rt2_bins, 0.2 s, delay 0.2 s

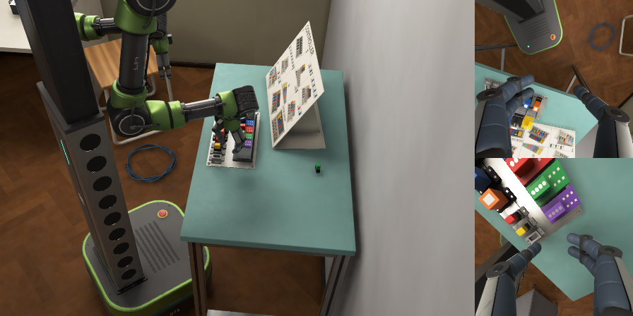R 299 -210 105, 4 -2 -100, 36 -93 4, 40, tips 0 -29 146, 12 28 147, -12 29 147. L 257 154 200, 2 -7 -100, 40 91 -5, 61, tips 0 39 146, 12 -39 147, -12 -39 147. Base. Camera -328 -1217 1303, 37 57 -73, 84 -54 1

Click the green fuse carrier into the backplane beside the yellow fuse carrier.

0 163 103 123 130 126 82 175 128 128 128 128 128 128 128 128 128 128 128 128 128 128 128 132 128 128 128 128 128 128 128 128 128 128 128 128
